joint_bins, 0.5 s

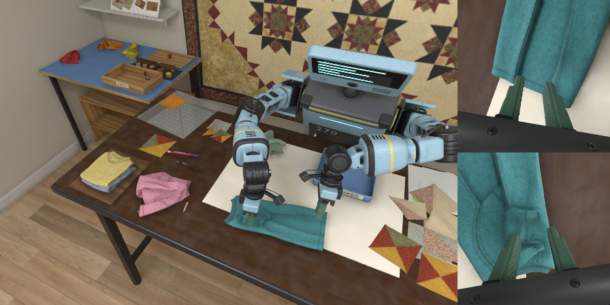R joints 136 15 -107 51 -72 85 -69, 679 -159 48, 6 2 -100, 98 21 6, 37. L joints 149 14 -112 90 -80 71 -5, 577 38 73, 31 0 -95, -93 -22 -30, 26. Torso joints 349. Base. Camera 1242 58 900, -65 -35 -68, -46 89 -1

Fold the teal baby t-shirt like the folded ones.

123 127 127 127 126 125 126 85 128 128 128 128 128 128 128 60 128 128 128 128
